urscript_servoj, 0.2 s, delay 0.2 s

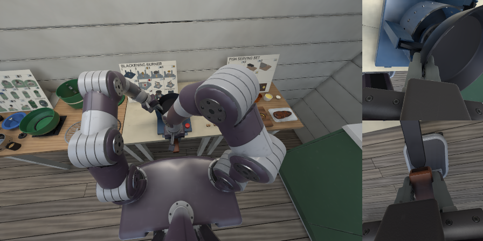R joints -43 3 31 120 0 26 43, 262 2 190, 0 0 -100, 1 -100 0, 33. L joints 0 26 34 84 47 40 -27, 494 86 168, 10 -47 -88, 17 -86 48, 9. Torso joints 728. Base. Camera 10 -6 808, 51 -5 -86, -10 -100 0
servoj([-0.7572, 0.0517, 0.5459, 2.0912, 0.0070, 0.4500, 0.7421]) # right
rq_move(164) # right
servoj([0.0034, 0.4490, 0.5982, 1.4680, 0.8235, 0.6924, -0.4707]) # left
rq_move(231) # left
set_torso([0.728])
set_base([0.000, 0.000, 0.0000])

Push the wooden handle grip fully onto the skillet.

servoj([-0.7418, 0.0786, 0.5529, 2.0691, 0.0034, 0.4369, 0.7300]) # right
rq_move(254) # right
servoj([0.0111, 0.4497, 0.6048, 1.4634, 0.8452, 0.7028, -0.4959]) # left
rq_move(255) # left
